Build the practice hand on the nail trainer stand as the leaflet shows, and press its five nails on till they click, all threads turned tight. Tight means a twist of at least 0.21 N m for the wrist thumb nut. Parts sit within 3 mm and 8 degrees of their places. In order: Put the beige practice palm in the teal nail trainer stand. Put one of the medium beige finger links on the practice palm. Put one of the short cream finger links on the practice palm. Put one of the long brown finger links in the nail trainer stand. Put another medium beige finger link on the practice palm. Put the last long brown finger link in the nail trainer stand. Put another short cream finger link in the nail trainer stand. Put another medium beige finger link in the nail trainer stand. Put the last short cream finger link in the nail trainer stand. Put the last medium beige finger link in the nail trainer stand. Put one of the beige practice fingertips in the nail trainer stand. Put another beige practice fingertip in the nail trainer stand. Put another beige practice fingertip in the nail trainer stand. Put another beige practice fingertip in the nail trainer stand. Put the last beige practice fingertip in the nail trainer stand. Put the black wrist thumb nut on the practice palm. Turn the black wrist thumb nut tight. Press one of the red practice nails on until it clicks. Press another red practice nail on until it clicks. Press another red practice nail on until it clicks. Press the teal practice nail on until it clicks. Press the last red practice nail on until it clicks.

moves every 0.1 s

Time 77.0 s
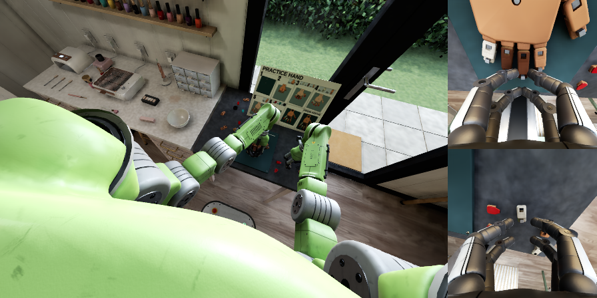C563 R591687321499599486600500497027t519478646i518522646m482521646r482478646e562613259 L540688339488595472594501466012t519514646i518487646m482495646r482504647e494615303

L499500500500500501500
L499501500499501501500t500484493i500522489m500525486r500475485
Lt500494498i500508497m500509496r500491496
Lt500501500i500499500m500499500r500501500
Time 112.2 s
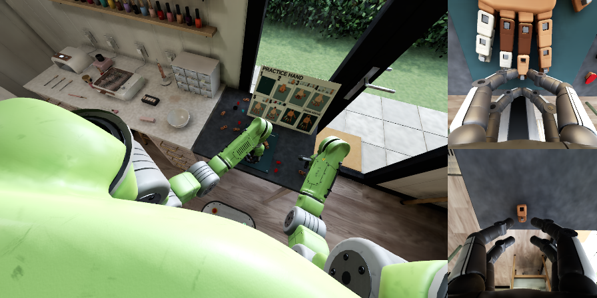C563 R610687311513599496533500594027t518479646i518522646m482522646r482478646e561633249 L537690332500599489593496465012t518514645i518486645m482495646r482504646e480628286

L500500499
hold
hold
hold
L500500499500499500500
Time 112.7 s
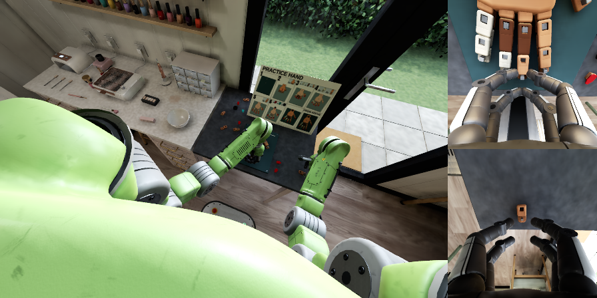C563 R610687311513599496533500594027t518479646i518522646m482522646r482478646e561633249 L537690332500599489594496465012t518514645i518486645m482495646r482504646e480628286

L501501498501498500500
L501502498501497499500
L501501498t500485494i499522490m500523487r500477487
Lt500495498i500508497m500508496r500492496
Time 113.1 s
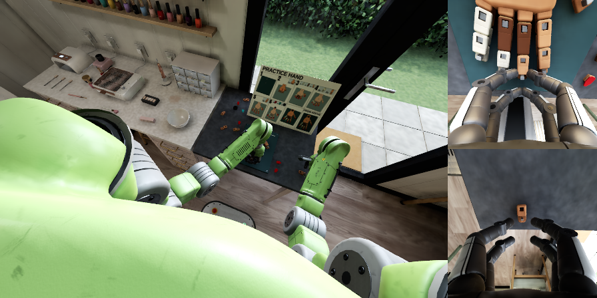C563 R610687311513599496533500594027t518479646i518522646m482522646r482478646e561633249 L538691331501599490595496468012t518514646i518486645m482494646r482504646e479628286

Lt500501500i500499500m500499500r500501500
L499500499t500501500i500499500m500499500r500501500
Lt500501500i500499500m500499500r500501500
Lt500502500i500498500m500498500r500502500
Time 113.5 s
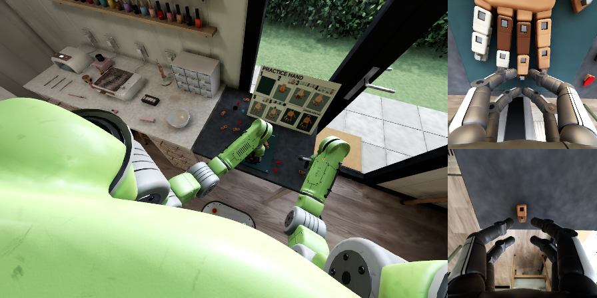C563 R610687311513599496533500594027t518479646i518522646m482522646r482478646e561633249 L538691331501599490594496468017t518516646i518484646m482492646r482507647e479628286

Lt500504500i500496500m500497500r500503500
hold
Lt500502500i500498500m500493500r500507500
Lt500499500m500492500r500509500
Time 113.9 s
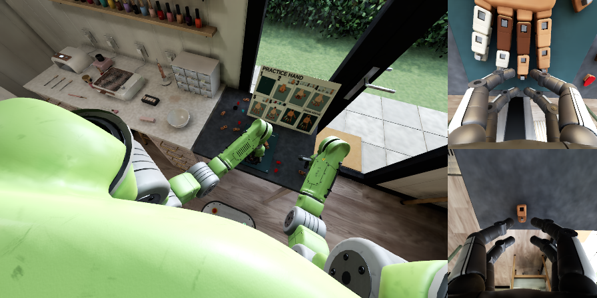C563 R610687311513599496533500594027t518479646i518522646m482522646r482478646e561633249 L538691331501599490594496468024t518520646i518480646m482487646r482512646e479628286

Li500501500m500493500r500508500
Lr500506500
L499498500m500498500
L499495500i500500501
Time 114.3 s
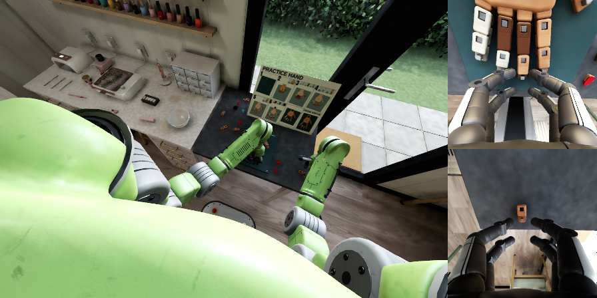C563 R610687311513599496533500594027t518479646i518522646m482522646r482478646e561633249 L537691331501599490594496468022t518519646i518481646m482482646r482519646e479628286

L499494499t500501501m500499500
L499495499
hold
hold
hold
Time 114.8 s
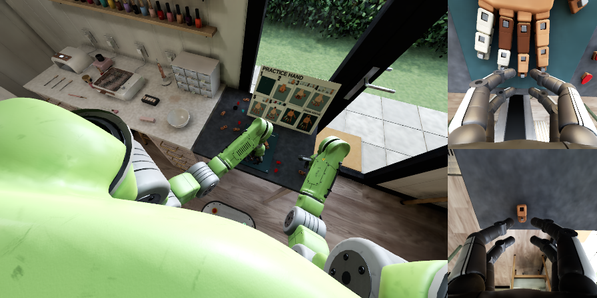C563 R610687311513599496533500594027t518479646i518522646m482522646r482478646e561633249 L537689331501599490594496468023t518520647i518481647m482481646r482519646e479628286

R499508500
R498516500500499500500t500502500i500498500m500498500r500502500
R498517500t500504500i500496500m500496500r500504500
R499512500t500504500i500496500m500496500
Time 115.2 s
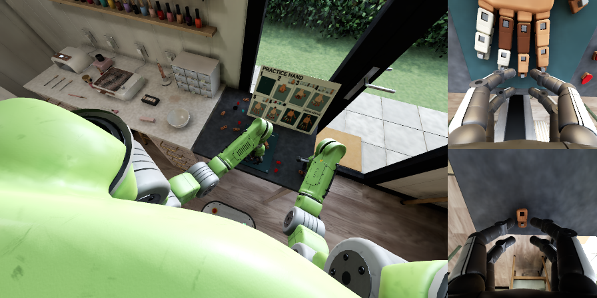C563 R610692312513599495532500595024t518481646i518520646m482520646r482480646e561634249 L537689331501599490594496468023t518520647i518481647m482481646r482519646e479628286

R499506499t500504500i500496500m500496500r500504500
Rt500504500i500496500m500496500r500504500
Rt500504500i500496500m500496500r500504500
Rt500502500i500501500m500496500r500504500
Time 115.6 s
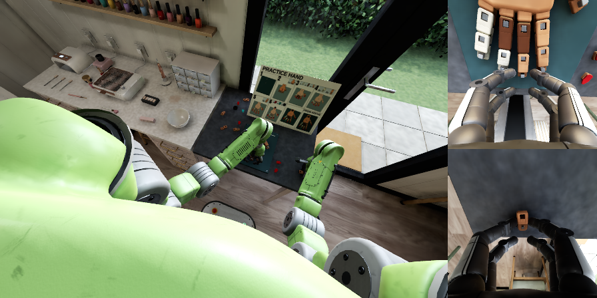C563 R610694311513599496532500595016t519485647i518517647m482515646r482485646e561635248 L537689331501599490594496468023t518520647i518481647m482481646r482519646e479628286

Rt500499500m500496500r500504500
Rm500496500r500504500
Ri500499500m500496500r500504500
Rm500496500r500504500
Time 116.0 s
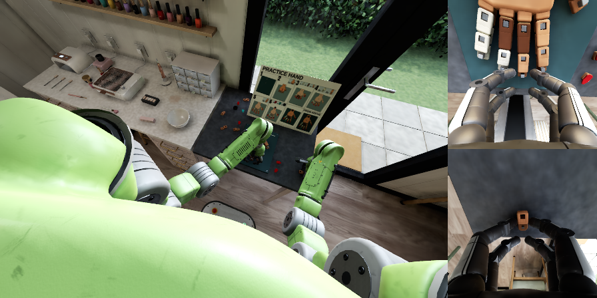C563 R610694311513599496532500595018t519484647i518518647m482511646r482489646e561635248 L537689331501599490594496468023t518520647i518481647m482481646r482519646e479628286

Rm500496500r500504500
Rm500495500r500504500
Rr500505500
Rt500509497i500488496m500490495r500510495
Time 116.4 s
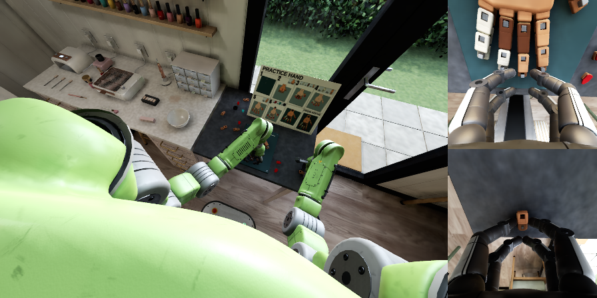C563 R610694311513599496532500595017t519484647i518517647m482507647r482493647e561635248 L537689331501599490594496468023t518520647i518481647m482481646r482519646e479628286

Rt500503500i500497500m500497500r500503500 L500498500500499500500
Rt500503499i500496499m500495498r500505498 L499488501500495500500
R499497500t500511495i500483493m500483491r500517491 L498479503500488500500
R498487500500498500500t500519490i500472485m500472482r500528482 L496480508500474500500
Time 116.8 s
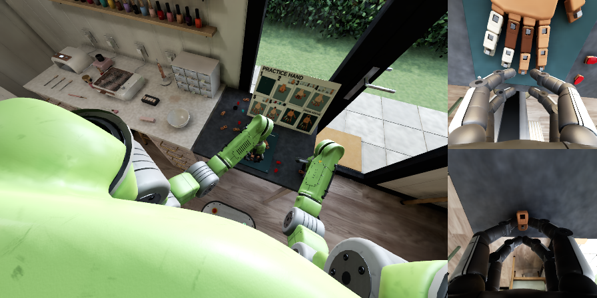C563 R610693311513599496532500595013t519486646i518515646m482505646r482495646e561635248 L537684332502599490598495479023t518520647i518481647m482481646r482519646e479627286

R495476502500493500500t500521489i500468483m500469480r500531480 L494488512499460501500t500502500i500498500m500498500r500502500
R485475508500478500500 L493495517499450501500
R474481514500462500500 L492499520499445500500i500498500m500498500
R466489517500451500500i500470484 L492500523500442500500
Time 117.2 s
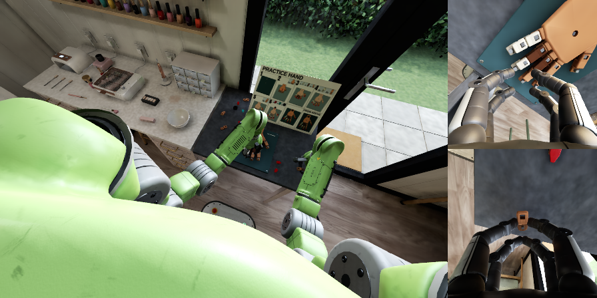C563 R603684316514599501495500600012t519487646i518515646m482505646r482495646e559633248 L535682340508599492587496549027t518521647i518479647m482479646r482521646e478629288

R462495519500446500500 L491500524500441500500
R459498519500443500500 L489501525499442500500
R457499519500442500500 L488501526499442500500
R456499518500442501500 L487500527500442500500
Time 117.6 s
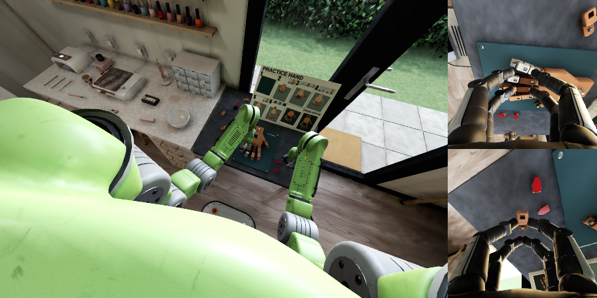C563 R586683324509599511424500565012t519487646i518515646m482505646r482495646e555633246 L531683351511599500523498597027t518521647i518479647m482479646r482521646e477631290

R455499517500442501500 L486500527500441500500
R455499515500442501500 L484500527500441499500
R454498514501443501500 L482501526500441499500
R454498512500443501500 L480500526500442500500
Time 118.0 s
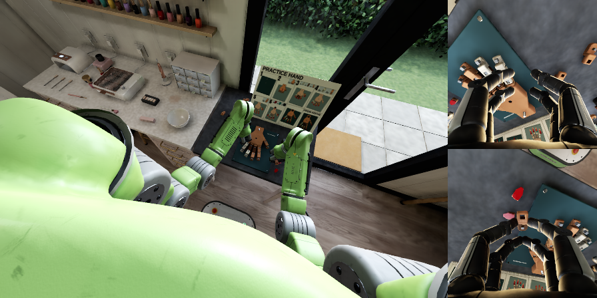C563 R567683331498599513401500489012t519487646i518515646m482505646r482495646e553632247 L524683362509599508443498582027t518521647i518479647m482479646r482521646e476632293

R454498511500442501500 L479500525500441500500
R455499509500442501500 L478500524501441500500
R456499509501442501500 L478500522501442500500
R457498507500442501500 L478500520501442499500
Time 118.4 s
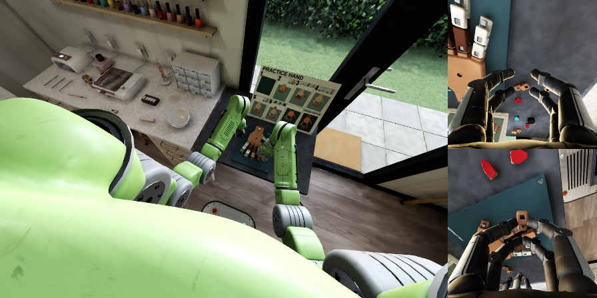C563 R548683335489599507441499419012t519487646i518515646m482505646r482495646e551629252 L515683372500599512401499513027t518521647i518479647m482479646r482521646e476632298

R458498506500443500500 L477501518501442499500
R460498505500443500500e490481521 L477501517501441500500e501499508
R461498505500443501500 L478500516501441500500
R464498505500443501500 L479499515500442500500
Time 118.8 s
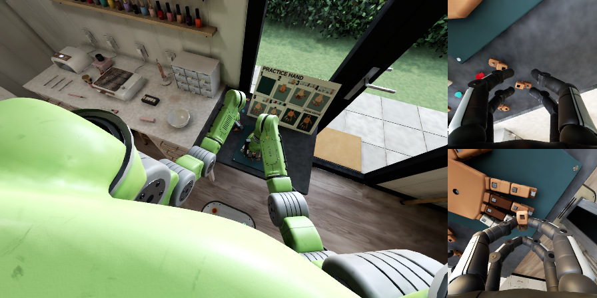C563 R532683337487599496518498402012t519487646i518515646m482505646r482495646e547622261 L506684379491599509424499435027t518521647i518479647m482479646r482521646e477631304

R467499505501446501500 L480499513500442500500
R472501505501452500500 L482500512501443501500
R477505504500461500500 L484500511501445501500
R486510502500475500500 L487500509501451500500
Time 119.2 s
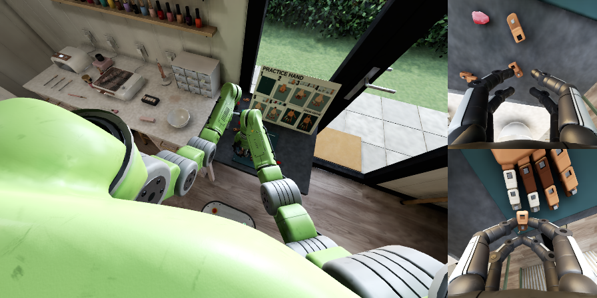C563 R521684339492599489573498432012t519487646i518515646m482505646r482495646e541618269 L498684384486599500493499400027t518521647i518479647m482479646r482521646e478627312

R493514500501487501500 L490501507501459500500
R498510499 L493505504500471500500
L496506502500482501500
L499504500501491500500
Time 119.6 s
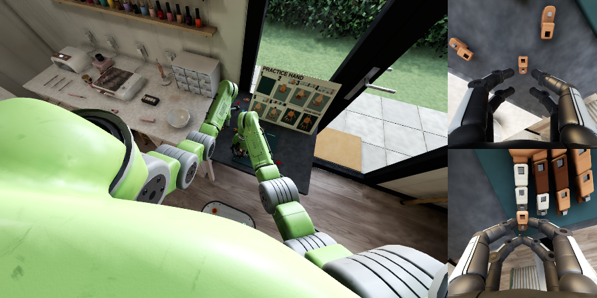C564 R520688339492599489577499437012t519487646i518515646m482505646r482495646e540618270 L496687386487599495530499405027t518521647i518479647m482479646r482521646e477624316

R501499499500500500500 L500501499501497500500
hold
L500499499
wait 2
R501500498 L501498498
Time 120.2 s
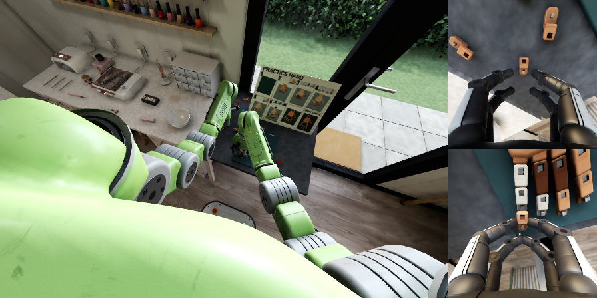C564 R520688339492599489577499437012t519487646i518515646m482505646r482495646e541618271 L496687386487599496531500405027t518521647i518479647m482479646r482521646e477624316

L502498498
hold
hold
hold
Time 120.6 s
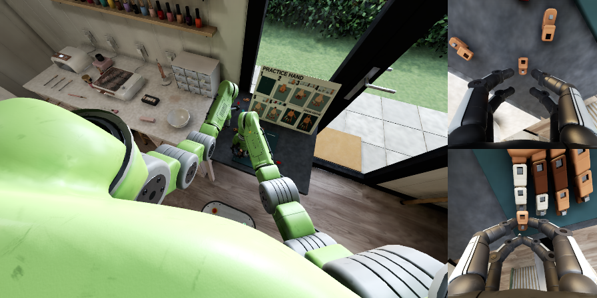C563 R520688339492599489577499437012t519487646i518515646m482505646r482495646e541618270 L496687386487599496531500405027t518521647i518479647m482479646r482521646e477624316

R501501500
R502503502
R502504502500500501500
R502503500
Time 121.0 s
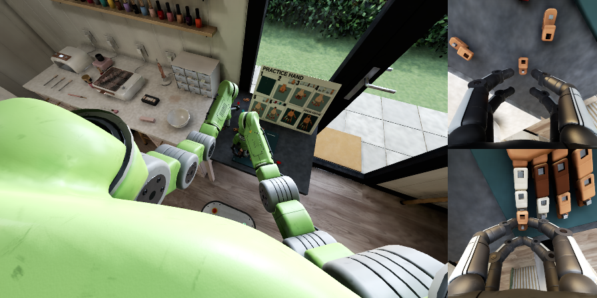C564 R521689340492599489577499437012t519487646i518515646m482505646r482495646e541618271 L496687386487599496531500405027t518521647i518479647m482479646r482521646e477624316

R502501500
R502501500
R501500501
R500501500
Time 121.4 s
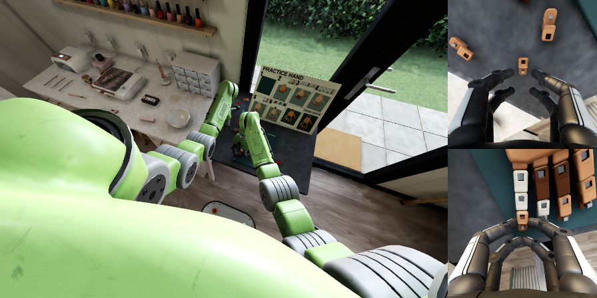C563 R521690341491599489577499437012t519487646i518515646m482505646r482495646e541618272 L496687386487599496531500405027t518521647i518479647m482479646r482521646e477624316

hold
R500501498
hold
hold
hold
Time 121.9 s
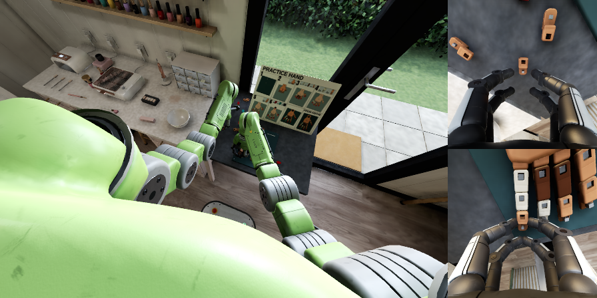C563 R521690340492599489577499437012t519487646i518515646m482505646r482495646e541619272 L496687386487599496531500405027t518521647i518479647m482479646r482521646e477624316

R500501499
R500502499t500515493i500476489m500476487r500524487
Rt500505498i500491497m500491496r500509496
Rt500499500i500501500m500501500r500499500
